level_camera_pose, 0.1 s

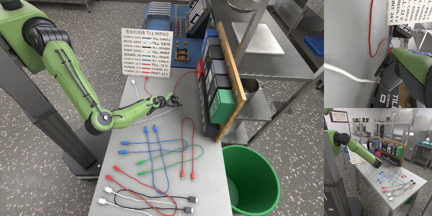R 117 776 617, 82 57 -5, 6 1 100, 0, tips -3 38 121, 17 54 124, 7 45 63, -10 43 55. Base. Camera 1628, 2 79 61, 100 -2 0
R529694404582557495506501600000t500500500i500500500m500500500r500500500 B500500500

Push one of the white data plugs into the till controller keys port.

R530695405582557495506500600000t520524492i505480490m500500501r500499501
